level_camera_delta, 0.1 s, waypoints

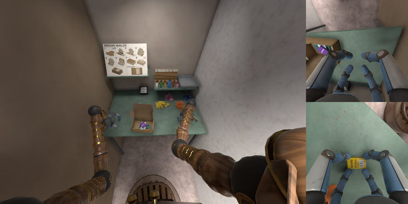R 338 955 592, 0 100 0, -99 0 13, 58, tips 0 -39 178, 39 -1 178, -1 38 178, -39 1 178. L -344 826 492, 19 95 24, -72 30 -62, 44, tips 0 32 179, 32 0 179, 0 -31 179, -32 0 179. Base. Head -8 47. Camera 973, 0 74 67, 100 0 0

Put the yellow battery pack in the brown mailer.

R500497500500500501492t500503499i495502499m502496499r504497499 L500500500500500499501t500501500i500500500m500500500r500500500 B500500500
